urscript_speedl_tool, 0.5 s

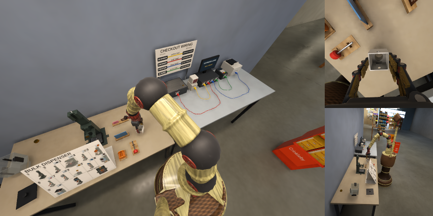R -197 884 409, 1 100 0, 9 0 100, 59. Base. Camera 1717, 0 82 58, 100 0 0

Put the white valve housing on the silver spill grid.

speedl(in_tool([-0.001, 0.000, -0.033, 0.00, 0.00, 0.00]), a=5)
rq_move(159)
set_base([0.000, 0.000, 0.000])
